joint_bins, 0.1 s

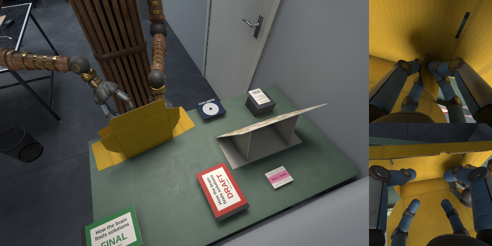R joints 78 50 -134 124 15 -55 17, 496 -94 142, 45 35 -82, 44 71 55, 80, tips 0 -51 180, 48 0 179, 0 48 179, -47 0 179. L joints -29 -4 10 97 0 -67 -10, 598 68 29, 42 -13 -90, -77 46 -43, 0, tips 0 7 175, 11 -6 177, -2 -11 178, -12 6 178. Torso joints 554. Base. Camera 1152 -17 849, -55 21 -81, 38 92 -2

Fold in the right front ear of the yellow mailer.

119 136 130 128 137 125 119 100 128 128 128 128 128 128 128 128 128 128 128 128 128 128 128 128 128 128 128 0 128 128 128 128 128 128 128 128 128 128 128 128 128 128 128 128
